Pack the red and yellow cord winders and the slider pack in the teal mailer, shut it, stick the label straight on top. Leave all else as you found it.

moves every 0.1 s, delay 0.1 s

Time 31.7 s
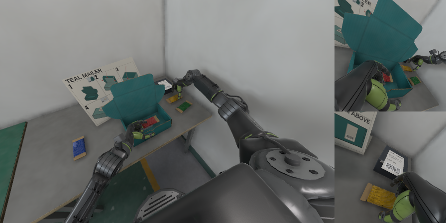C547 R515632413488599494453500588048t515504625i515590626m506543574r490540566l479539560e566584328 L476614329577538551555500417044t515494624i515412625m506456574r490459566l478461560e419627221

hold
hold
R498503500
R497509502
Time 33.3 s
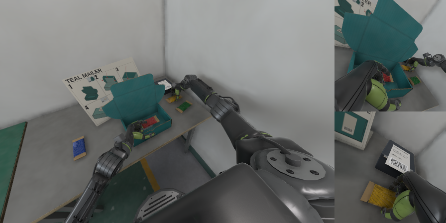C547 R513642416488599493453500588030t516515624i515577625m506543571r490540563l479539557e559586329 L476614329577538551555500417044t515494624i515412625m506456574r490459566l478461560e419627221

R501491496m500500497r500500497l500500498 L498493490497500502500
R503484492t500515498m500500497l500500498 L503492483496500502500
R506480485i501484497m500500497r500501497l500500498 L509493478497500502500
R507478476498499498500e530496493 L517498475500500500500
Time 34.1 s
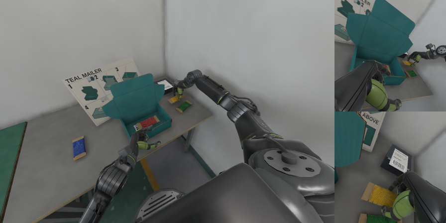C547 R516629401492599490451505587026t515518624i515574625m506544563r490541557l478541552e576584325 L484613316577539551555499417044t515494624i515412625m506456574r490459566l478461560e425629212

R486474460496499498500
R479474463
R473477465499499501500r499502499
R467483467500499502500
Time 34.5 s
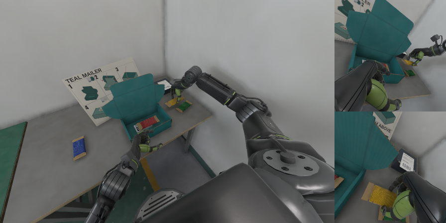C547 R510619383495599485450511586026t515518624i515574625m506545563r490542556l478542551e582582323 L485614315577538551555500417044t515494624i515412625m506456574r490459566l478461560e427630210

R463489469501499502500
R459494470502499502500
R458498471503499502500
R457501472503498502500e476508506
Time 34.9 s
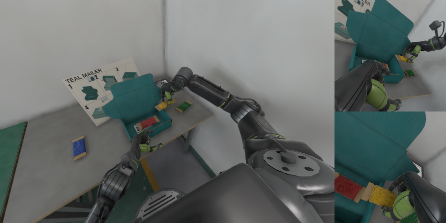C547 R492614368492599487449507585026t515518624i515574625m506545563r490543556l478542551e574586325 L485614315577538551555500417044t515494624i515412625m506456574r490459566l478461560e427630210

R457502472503498502500
R459502474503498502500
R463503476502499502500
R473502483502499502500
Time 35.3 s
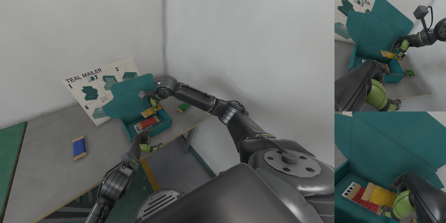C547 R476615358490599491446502584026t515518624i515574625m506545563r490543556l478542551e565589327 L485614315577538551555500417044t515494624i515412625m506456574r490459566l478461560e427630210

R483501488
R492500494
R498499498
hold
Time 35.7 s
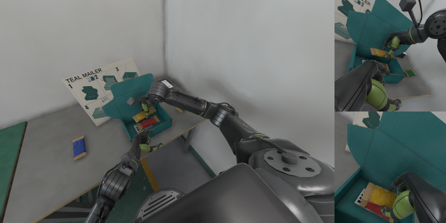C547 R468616352488599492445500584026t515518624i515574625m506545563r490543556l478542551e559591327 L485614315577538551555500417044t515494624i515412625m506456574r490459566l478461560e427630210

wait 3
R501499499
hold
hold
R500499499
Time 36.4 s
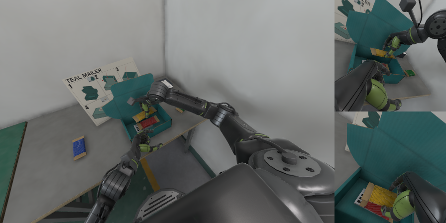C547 R468616353488599492445500584026t515518624i515574625m506545563r490543556l478542551e559591327 L485614315577538551555500417044t515494624i515412625m506456574r490459566l478461560e427630210

hold
R500500499
R500506499
R500513499
R499523499
R499529500
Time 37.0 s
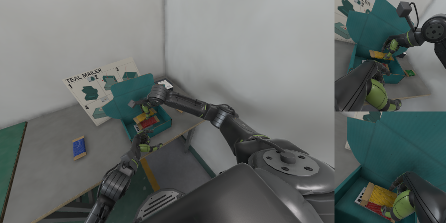C547 R468621353488599492445500584026t515518624i515574625m506545563r490543556l478542551e559593326 L485614315577538551555500417044t515494624i515412625m506456574r490459566l478461560e427630210

R499528500501500500500
R500522499t500511498i501490498
R500514498t500504500i500496500
R500507499t500499500i500501500
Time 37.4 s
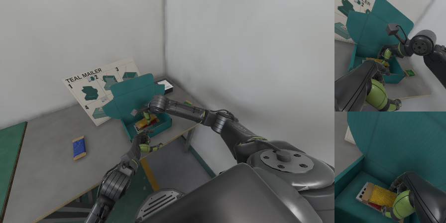C547 R468632353488599493445500584026t515518624i515574625m506545563r490543556l478542551e560598323 L485614315577538551555500417044t515494624i515412625m506456574r490459566l478461560e427630210

Rt500497500i500503500
Rt500495500i500504500
Rt500488500i500512500m500499505r500498504l500498504
Rt500490500m500498507r500499503l500499503
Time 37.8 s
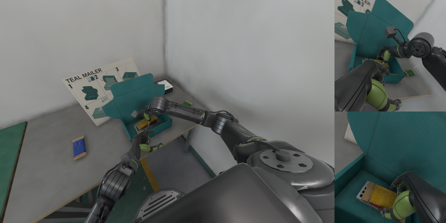C547 R468634353488599493445500584033t515513624i515579625m506545563r490543556l478542551e560598322 L485614315577538551555500417044t515494624i515412625m506456574r490459566l478461560e427630210

Rt500495500i501507500m500498508r500498506l501498505
Ri500501500m500500506r500499504l501500503
R500497499m500501504r500500504l500500503
R500493499r500500502l500500502
